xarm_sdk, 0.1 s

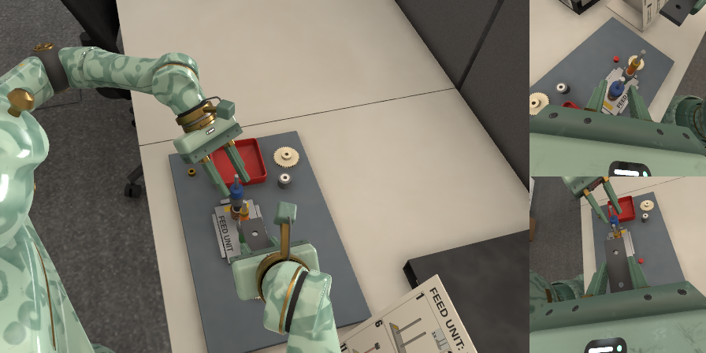R 473 -97 197, 23 67 -71, 95 -33 0, 35. L 528 65 136, 9 -71 -70, -99 -12 0, 37. Camera 264 -371 866, 36 46 -81, 82 -57 3
right.set_servo_cartesian([473.0, -97.0, 197.3, 179.9, -45.1, 71.0])
right.set_gripper_position(270)
left.set_servo_cartesian([527.8, 65.0, 135.5, -179.7, -45.4, -83.2])
left.set_gripper_position(286)

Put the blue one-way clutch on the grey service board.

right.set_servo_cartesian([472.9, -96.9, 197.4, 179.9, -45.1, 71.1])
right.set_gripper_position(0)
left.set_servo_cartesian([528.7, 57.7, 130.8, -179.6, -45.6, -83.4])
